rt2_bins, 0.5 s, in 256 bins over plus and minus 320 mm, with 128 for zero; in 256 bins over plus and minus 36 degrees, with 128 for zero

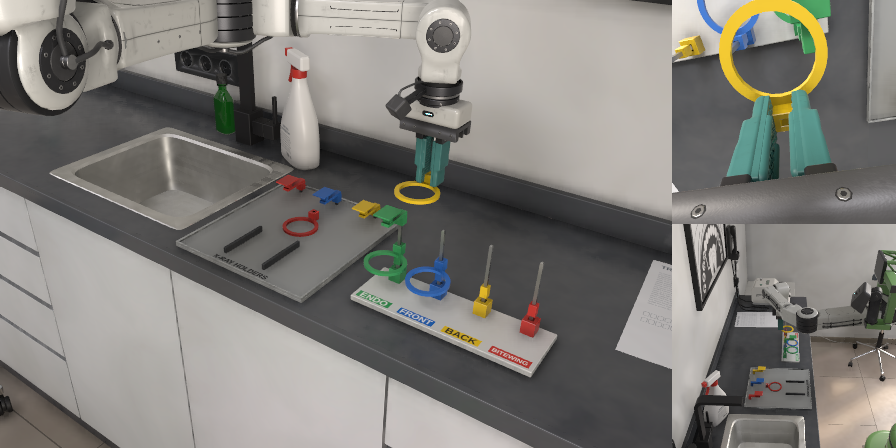R 834 -200 206, 0 0 -100, -7 100 0, 14. Base. Camera 27 -685 647, 67 56 -50, 65 -76 1

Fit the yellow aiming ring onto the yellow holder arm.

0 120 85 115 128 128 128 254 128 128 128
